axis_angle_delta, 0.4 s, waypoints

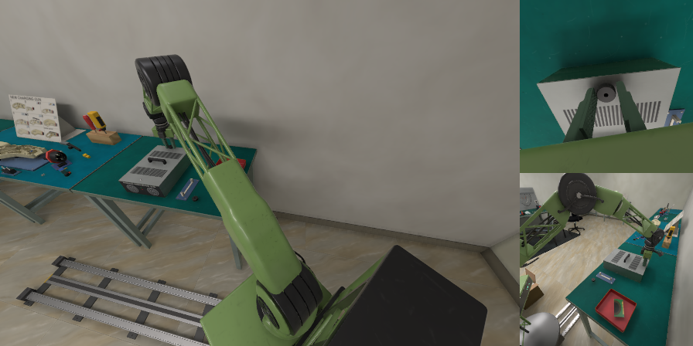R 1033 2 93, 0 0 -100, -66 -75 0, 33. Camera 5 142 693, 57 -47 -67, -63 -78 0

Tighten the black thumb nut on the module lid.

position: 0.0 0.0 -0.1; rotation: 0.00 0.00 1.00 18.5; gripper: 2.2
